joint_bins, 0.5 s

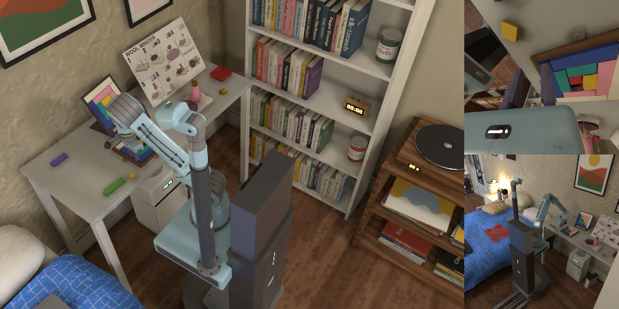R joints -20 37 -39 114 20 60 47, 493 -45 67, -12 12 -99, 96 -24 -15, 29. Torso joints 513. Base. Camera -537 758 1393, 37 -57 -73, -84 -54 -1

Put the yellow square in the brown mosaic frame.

120 108 158 153 120 74 62 103 128 128 128 128
